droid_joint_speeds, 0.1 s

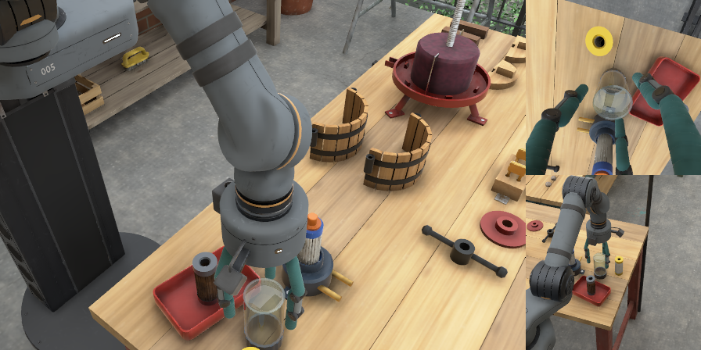R joints 27 -29 54 88 -11 43 -156, 622 -60 860, 0 0 -100, -56 -83 0, 82. Torso joints 804. Base. Camera 863 -373 1465, -45 58 -68, 79 61 0

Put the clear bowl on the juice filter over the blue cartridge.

[-0.01, 0.01, 0.14, -0.05, 0.03, -0.11, 0.03, 0.36, 0.000, 0.000, 0.000, 0.00]
